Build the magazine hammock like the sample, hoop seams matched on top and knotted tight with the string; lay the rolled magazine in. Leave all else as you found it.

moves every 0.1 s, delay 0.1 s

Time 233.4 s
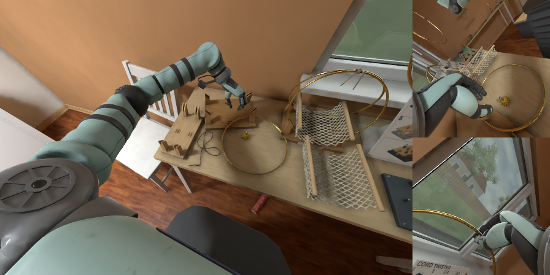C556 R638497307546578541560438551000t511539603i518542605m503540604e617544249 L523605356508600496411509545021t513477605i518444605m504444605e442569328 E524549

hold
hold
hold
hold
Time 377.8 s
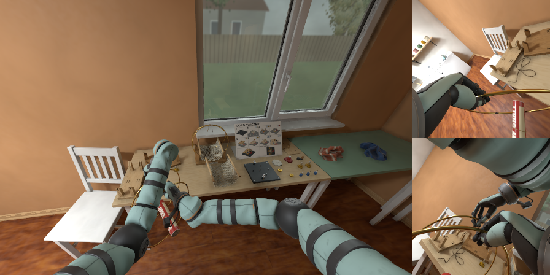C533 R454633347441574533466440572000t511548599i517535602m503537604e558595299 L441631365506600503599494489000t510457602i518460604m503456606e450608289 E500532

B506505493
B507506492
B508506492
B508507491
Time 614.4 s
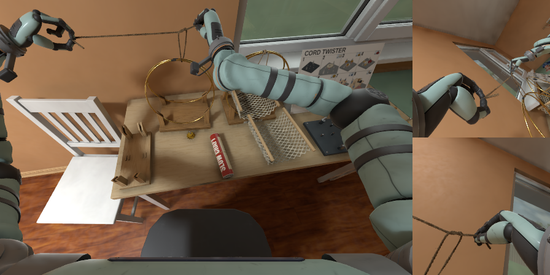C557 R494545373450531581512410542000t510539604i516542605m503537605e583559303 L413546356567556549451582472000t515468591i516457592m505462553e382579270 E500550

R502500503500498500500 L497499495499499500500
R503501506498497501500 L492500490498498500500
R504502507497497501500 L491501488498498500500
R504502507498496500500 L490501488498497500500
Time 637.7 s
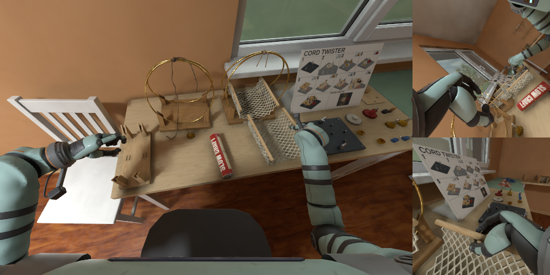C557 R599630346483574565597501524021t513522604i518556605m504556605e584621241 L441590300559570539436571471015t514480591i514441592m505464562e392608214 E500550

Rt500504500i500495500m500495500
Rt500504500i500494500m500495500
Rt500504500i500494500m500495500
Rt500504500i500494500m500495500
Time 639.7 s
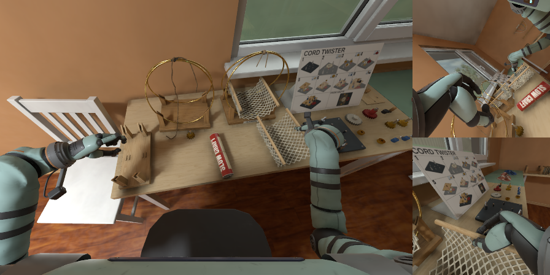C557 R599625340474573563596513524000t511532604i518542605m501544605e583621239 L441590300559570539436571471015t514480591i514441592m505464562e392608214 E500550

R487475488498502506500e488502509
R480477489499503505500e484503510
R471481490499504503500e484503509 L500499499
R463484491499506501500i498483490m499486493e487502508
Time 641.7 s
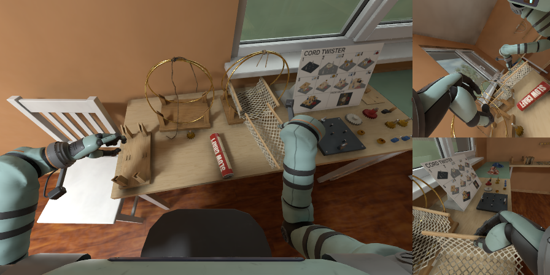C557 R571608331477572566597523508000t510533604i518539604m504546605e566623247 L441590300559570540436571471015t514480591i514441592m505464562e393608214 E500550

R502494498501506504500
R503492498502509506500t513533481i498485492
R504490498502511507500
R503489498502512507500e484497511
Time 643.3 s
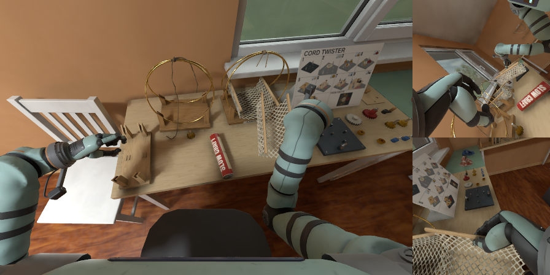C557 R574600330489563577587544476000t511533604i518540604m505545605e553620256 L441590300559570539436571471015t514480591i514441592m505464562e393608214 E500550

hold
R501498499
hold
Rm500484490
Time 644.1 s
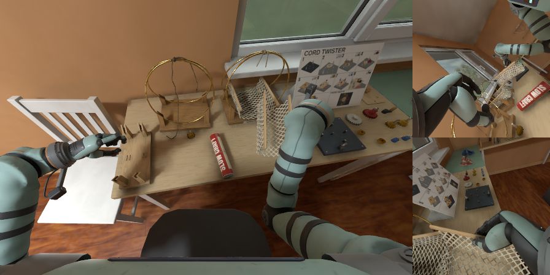C557 R574600330489563577587544476000t512532604i518541604m503545605e553620256 L441590300559570539436571471015t514480591i514441592m505464562e392608213 E500550

B489531506
L493500497500500499500 B486540507
B483548508
R498498499 B481554509
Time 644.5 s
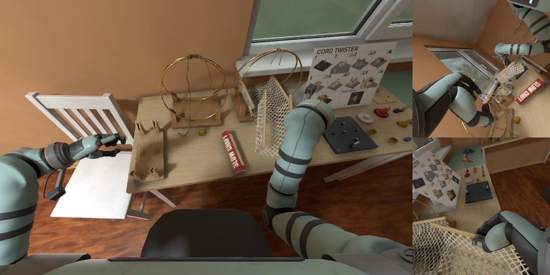C557 R573600330489563577586544477000t513532604i518541604m504544604e552620256 L440590300559570539436571471015t514480591i514441592m505464562e391608213 E500550

R500499499500500500500 L500498499 B480558510
B479561511
R499498499 B478562511
B479560511
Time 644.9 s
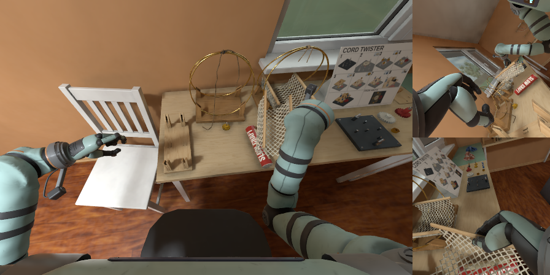C557 R574600330489563577587544476000t513532604i518541604m504544604e557620257 L441590300559570539436571471015t514480591i514441592m505464562e396608215 E500550

B480557510
B482552509
B484544508
B487536507
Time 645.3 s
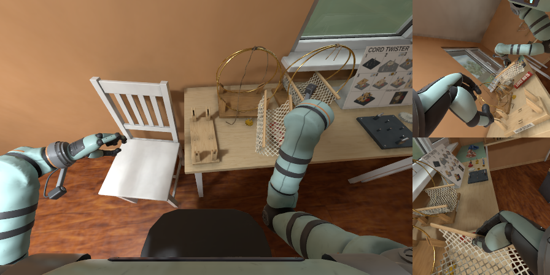C557 R574599330489563577587544476000t513532604i518541604m504544604e557620258 L442591300560570539436571471015t514480591i514441592m505464562e396608215 E500550

B491527505
B495516503
hold
hold
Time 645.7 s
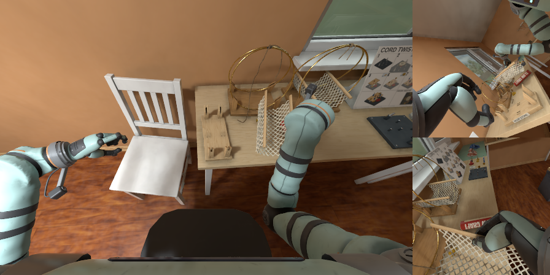C557 R575599331489563577587544476000t513532604i518541604m504544604e556620257 L442591300560570539436571471015t514480591i514441592m505464562e395608215 E500550

hold
hold
hold
hold
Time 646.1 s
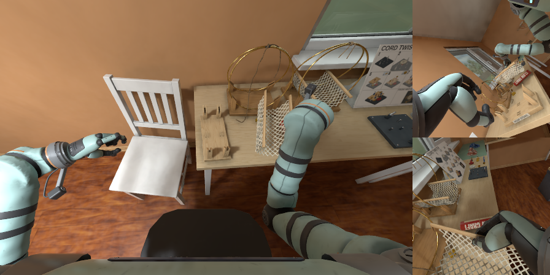C557 R573600330489563577587544476000t513532604i518541604m504544604e553620256 L441590300559570539436571471015t514480591i514441592m505464562e392608213 E500550

hold
hold
R503500501
R506502509500498499500
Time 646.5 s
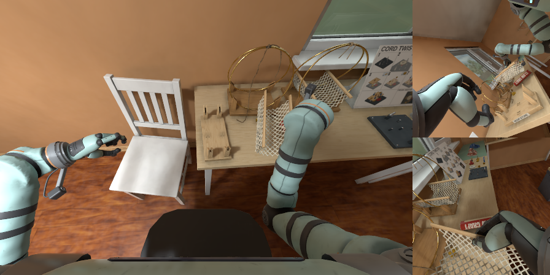C557 R574600330489563577587544476000t513532604i518541604m504544604e553620257 L441590300560570539436571471015t514480591i514441592m505464562e393608214 E500550

R509505518500496497500
R512507524500496496500e523498507
R514507527500495496500e525496508
R514507527501495496500
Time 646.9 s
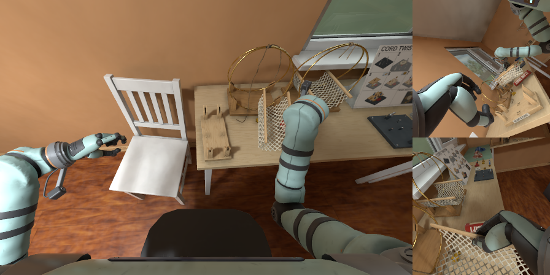C557 R577603339488564576590539481000t513532604i518541605m504544604e560620259 L441590300560570539436571471015t514480591i514441592m505464562e393608214 E500550

R514507526501495495500
R514508527500495495500
R513507526500494496500e518493509
R512506523501495497500e509495508
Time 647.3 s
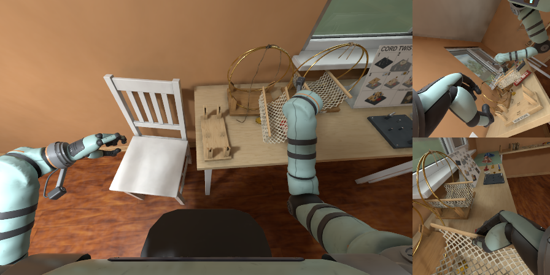C557 R583607352488565575594532488000t513533604i518541605m504544604e572617263 L441590300560570539436571471015t514480591i514441592m505464562e392608214 E500550

R510505519501496497500e504496507
R506502510e501497504
hold
hold
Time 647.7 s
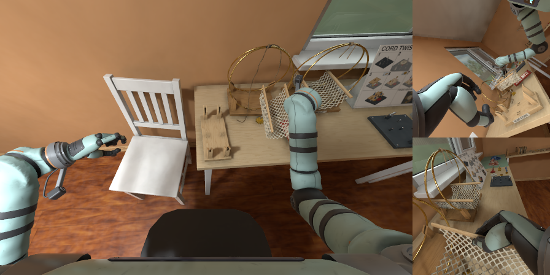C557 R587609358486565575596529492000t513532604i518541605m504544604e575615265 L441590300560570539436571471015t514480591i514441592m505464562e392608213 E500550

hold
hold
hold
R500499499
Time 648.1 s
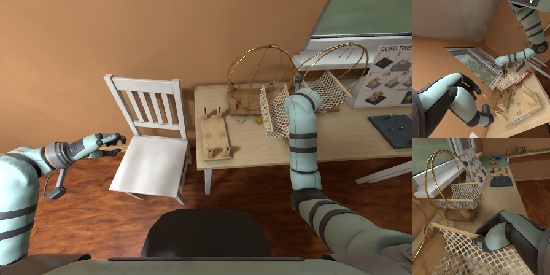C557 R587609358486565575596529492000t513532604i518541605m504544604e575615265 L441590300560570539436571471015t514480591i514441592m505464562e392608213 E500550

R499498499
hold
R500498499
hold
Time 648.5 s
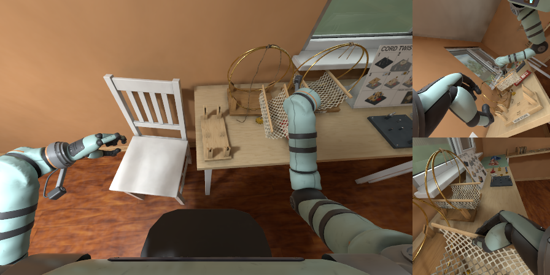C557 R586609358486565575596529493000t513532604i518541605m504544604e575615265 L441590300560570539436571471015t514480591i514441592m505464562e392608213 E500550

hold
R501499512500500500500
R501500526
R500500533
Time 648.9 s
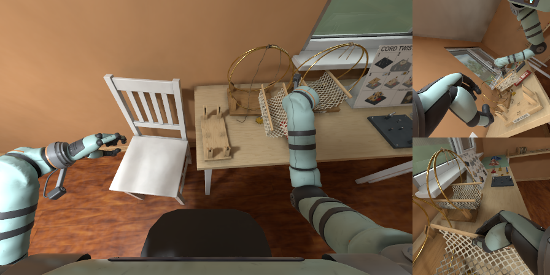C557 R586609363487565575596528492000t513532604i518541605m504544604e575614267 L441590300560570539436571471015t514480591i514441592m505464562e392608214 E500550

R500499536e505481526
R500498536e506478527
R500499536
R500499536
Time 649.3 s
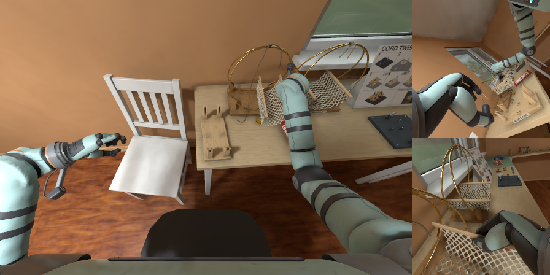C557 R586610378487565574596528492000t513533604i518541605m504544604e576606278 L441590300559570539436571471015t514480591i514441592m505464562e392608213 E500550

R500499535
R501499532
R501500529
R500502523
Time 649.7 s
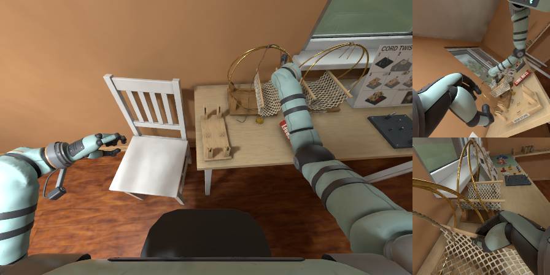C557 R586611394487565574596528492000t513533604i518541605m504544604e575595289 L441590300559570539436571471015t514480591i514441592m505464562e392608213 E500550

R500503517
R501505512
R501506510
R500506507
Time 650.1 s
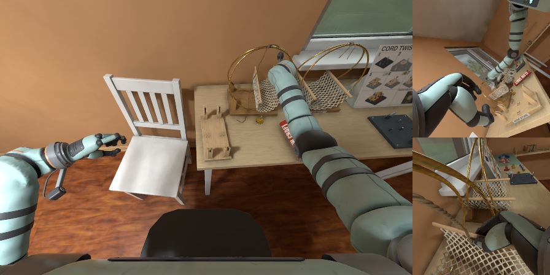C557 R586614401487565575596528492000t514533604i518541605m504544604e573586296 L441590300560570539436571471015t514480591i514441592m505464562e393608213 E500550

R500506504
R501507502500500500500
R500506501
R500503500
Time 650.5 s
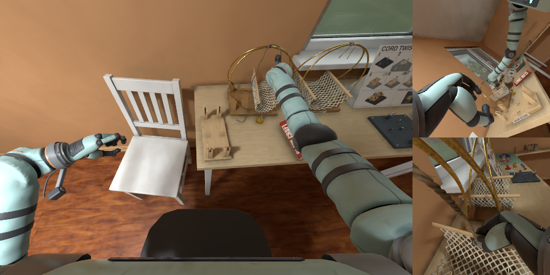C557 R587617404487565575596528492000t514533604i518541605m504544604e571582298 L441590300560570539436571471015t514480591i514441592m505464562e392608213 E500550

hold
hold
hold
hold
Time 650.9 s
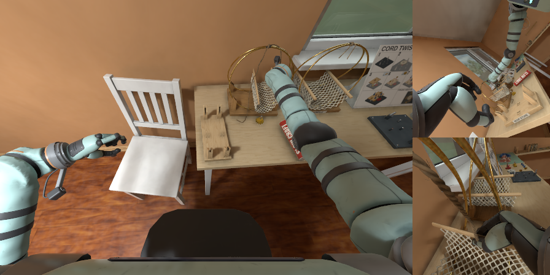C557 R586619404487565575596528492000t514533604i518541605m504544604e570581299 L441590300560570539436571471015t514480591i514441592m505464562e392608213 E500550

Rt511534479i498484491m500487493
hold
R501497497
hold
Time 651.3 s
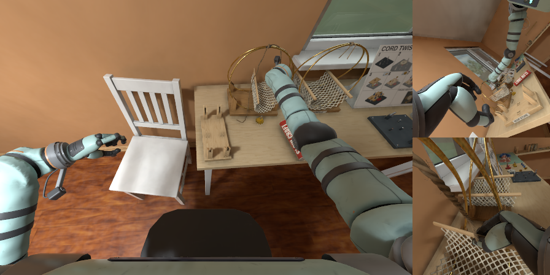C557 R586619404487565575596528492000t513533604i518542605m503544604e570581299 L441590300560570539436571471015t514480591i514441592m505464562e392608213 E500550

Rm501489494
hold
R500498499t509526486i499487493m501491495
Rt503510497i499495498m502497499
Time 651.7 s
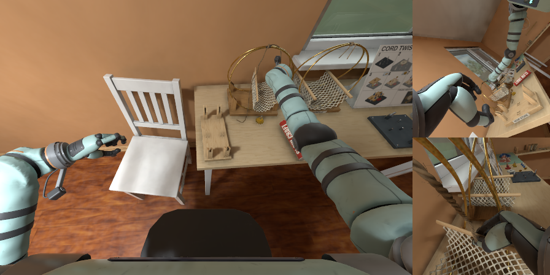C557 R587619404487565575596528492000t514533604i518542605m502543604e571582298 L441590300560570539436571471015t514480591i514441592m505464562e392608213 E500550

Rt500499500i501500500m501501500
Rt500499500i501501500m501502500
Rt501499500i501502500m500502500
Rt501500499i500503500m500502500
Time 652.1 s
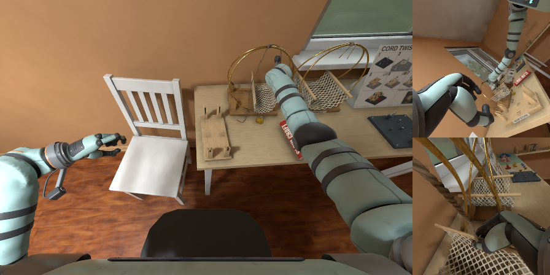C557 R587618404487565575596528492003t512529605i518543605m503546605e571581299 L441590300560570539436571471015t514480591i514441592m505464562e393608213 E500550

Rt502497499i500508500m500506500
Rt502491499i500513500m500512500
Rt501489500i500513501m501514500
Rt500489500m501509501
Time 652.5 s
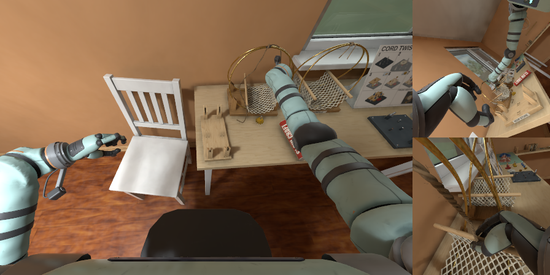C557 R587618404487565575596528492017t513523604i518552605m503554605e571581299 L441590300560570539436571471015t514480591i514441592m505464562e393608213 E500550

Rt500494500m500503500
Rt500501500
R500498497m500499500
R501493491
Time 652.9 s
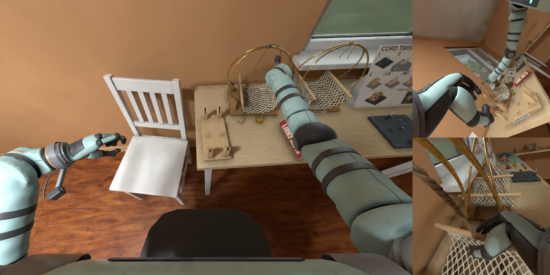C557 R587618404487565575596528492030t513516604i518558606m503560605e571581299 L441590300560570539436571471015t514480591i514441592m505464562e392608213 E500550

R503487485
R504484481t499501500e513519486
R503485479
R502488474
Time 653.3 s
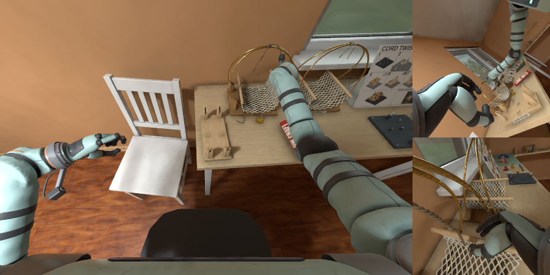C557 R588613398487565575596528492027t513519604i518558606m504559605e575588294 L441590300560570539436571471015t514480591i514441592m505464562e393607213 E500550

R501489468
R501490461
R501492458
R500494463e502521477
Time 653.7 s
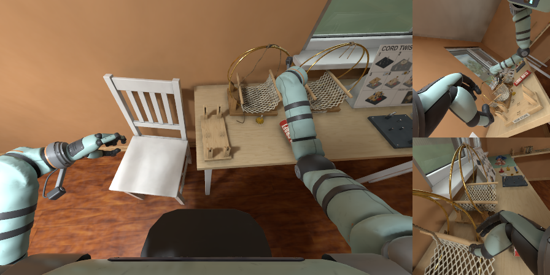C557 R588609383487565575596528493027t513519604i518558606m504559605e577600284 L441590300560570539436571471015t514480591i514441592m505464562e392607213 E500550

R500495473
R500497486
R500499496
hold
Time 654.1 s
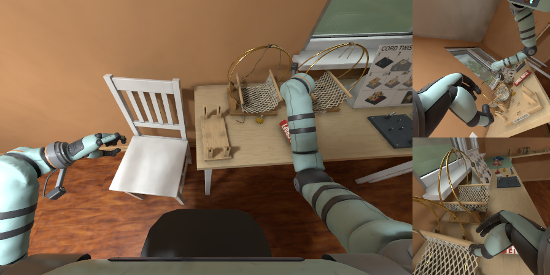C557 R588608374487565575596528493027t513520604i518558606m504559605e577607277 L441590300560570539436571471015t514480591i514441592m505464562e392608214 E500550

hold
hold
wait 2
R500499500
hold
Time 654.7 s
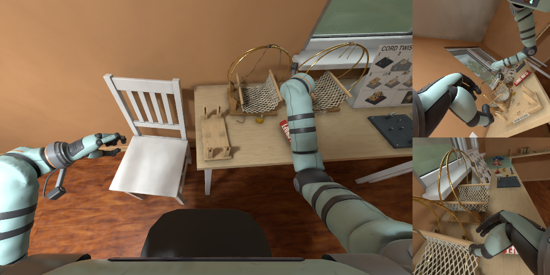C557 R588608374487565575596528492027t513520604i518558606m504559605e577607276 L441590300560570539436571471015t514480591i514441592m505464562e392607213 E500550

hold
hold
R503498486500498498500t500494500i500506499m500506500
R506499473499497497500t500489500i500512499m500511500
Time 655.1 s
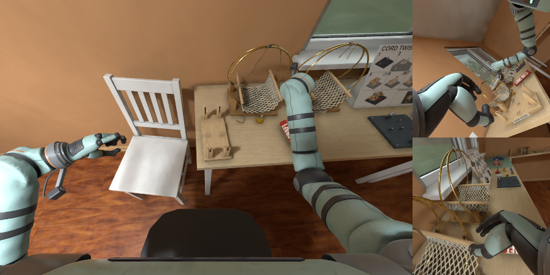C557 R588608373487565575596528493027t513519604i518558606m504559605e577607276 L441590300560570539436571471015t514480591i514441592m505464562e392607213 E500550

R509501462498496496500t500484500i500517500m500516500e511516471
R512503456498494495500t500486500i500514500m500514500
R515511455498493494500
R518520458498493494500
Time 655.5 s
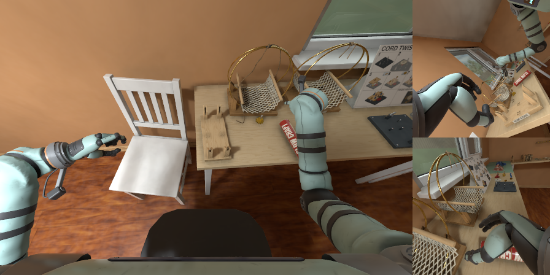C557 R592609356486568572598521500058t512504604i518575605m504575605e581613264 L441590300560570539436571471015t514480591i514441592m505464562e392607213 E500550

R519525461498493494500e528506449
R520526462498493494500e529500449
R519526463497494494500e526497451
R517524466497494495500e522494455
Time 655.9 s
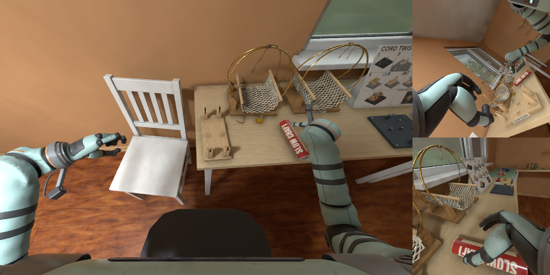C557 R600621339485571568599512509063t512502604i518577605m504577605e592617242 L441590300560570539436571471015t514480591i514441592m505464562e392608214 E500550

R514519474498495496500e517493464
R510513481499497497500e512493475
R505507489e506496486
R501501496500499500500e502499496
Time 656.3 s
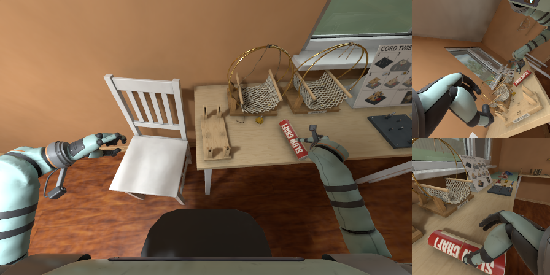C557 R605629329485574566599507515063t512502604i518577605m504577605e600614226 L441590300560570539436571471015t514480591i514441592m505464562e392608214 E500550

hold
hold
R499508505
R498518510
